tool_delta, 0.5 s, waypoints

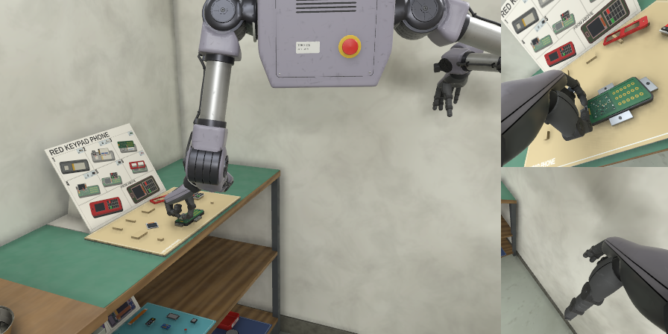R 631 303 1554, 0 100 0, 6 0 100, 96, tips 15 -12 123, 26 105 124, 5 106 125, -16 106 122, -40 102 103. L -242 622 1430, 0 100 1, 95 0 -31, 1, tips 16 -34 108, 22 -57 109, 5 -43 67, -12 -41 59, -27 -38 54. Base. Camera 648, -1 30 95, 100 2 0

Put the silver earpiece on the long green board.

R500500501 L499502504499500496499t501496498i500503499m500500500r500500501l500501501 B500500500
